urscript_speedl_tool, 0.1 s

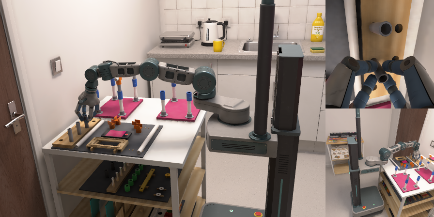R -448 699 1634, -30 95 8, -48 -22 85, 20, tips 0 -19 158, 20 0 158, 0 19 158, -21 0 158. Base. Camera 1578, -2 38 93, 100 6 0

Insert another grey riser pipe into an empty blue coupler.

speedl(in_tool([0.000, 0.000, 0.000, 0.00, 0.00, 0.00]), a=5)
rq_move(233)
set_thumb([0.000, 0.001, -0.010])
set_index([-0.014, 0.000, -0.020])
set_middle([0.000, -0.001, -0.018])
set_ring([0.011, 0.000, -0.017])
set_base([0.000, 0.000, 0.00])
